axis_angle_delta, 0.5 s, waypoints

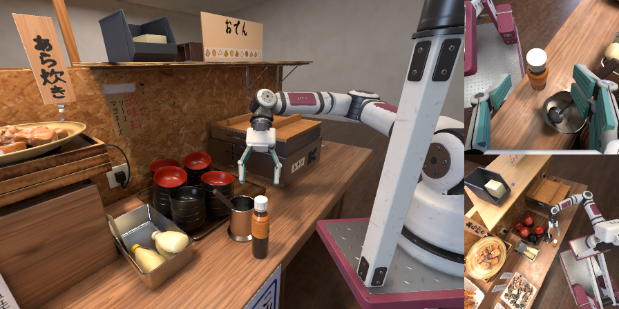R 484 355 935, -66 14 -73, 20 98 1, 80. Camera -31 438 1219, 93 -2 -37, -4 -100 -4

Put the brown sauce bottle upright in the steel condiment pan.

position: -0.4 -0.8 -0.4; rotation: -0.27 -0.27 0.92 3.2; gripper: 7.9
